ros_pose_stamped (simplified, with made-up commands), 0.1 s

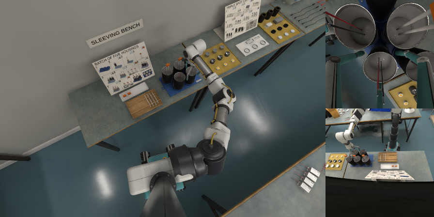R 662 -409 122, 0 0 -100, 71 -71 0, 109, tips 0 -61 200, 53 31 200, -52 31 200. Base. Camera 37 -23 1158, 35 -8 -93, -24 -97 0
pose: {position: {x: 0.6620, y: -0.4087, z: 0.1216}, orientation: {x: 0.924, y: 0.382, z: 0.000, w: 0.000}}
gripper: {position: 0.1087}
thumb: {thumb_x: 0.0000, thumb_y: -0.0607, thumb_z: 0.1998}
index: {index_x: 0.0529, index_y: 0.0305, index_z: 0.1997}
middle: {middle_x: -0.0521, middle_y: 0.0306, middle_z: 0.1999}
base: {forward: 0.0000, left: 0.0000, turn_left: 0.000}

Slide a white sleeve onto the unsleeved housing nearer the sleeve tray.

pose: {position: {x: 0.6613, y: -0.4094, z: 0.1258}, orientation: {x: 0.924, y: 0.382, z: 0.000, w: 0.000}}
gripper: {position: 0.1074}
thumb: {thumb_x: 0.0000, thumb_y: -0.0597, thumb_z: 0.1998}
index: {index_x: 0.0525, index_y: 0.0303, index_z: 0.1997}
middle: {middle_x: -0.0517, middle_y: 0.0305, middle_z: 0.1999}
base: {forward: 0.0001, left: 0.0000, turn_left: 0.000}
